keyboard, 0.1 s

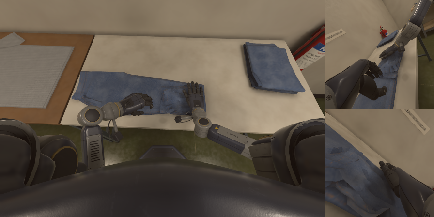R 158 645 335, 1 89 45, 1 -45 89, 30, tips 56 103 75, 27 144 97, 4 154 102, -17 145 97, -40 123 85. L -80 528 231, 31 93 21, -76 37 -53, 36, tips 15 -21 124, 21 -72 125, 4 -72 125, -12 -72 121, -28 -74 109. Base. Head 0 66. Camera 1459, 0 91 41, 100 0 0

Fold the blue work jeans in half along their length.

R> a13 r1 s9 L> x1
